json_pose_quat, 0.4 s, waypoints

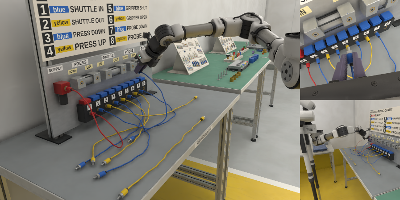R 875 -52 233, 69 -17 -71, -23 -97 1, 14. Base. Camera 231 880 488, 50 -80 -33, -85 -53 -3
{"arm": {"position": [0.875, -0.052, 0.233], "rotation": [0.047, 0.918, -0.105, 0.379], "gripper": 0.014}, "base": [0.000, 0.000, 0.000]}

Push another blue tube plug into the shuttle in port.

{"arm": {"position": [0.924, 0.009, 0.225], "rotation": [0.004, 0.925, -0.010, 0.379], "gripper": 0.000}, "base": [0.000, 0.000, 0.001]}
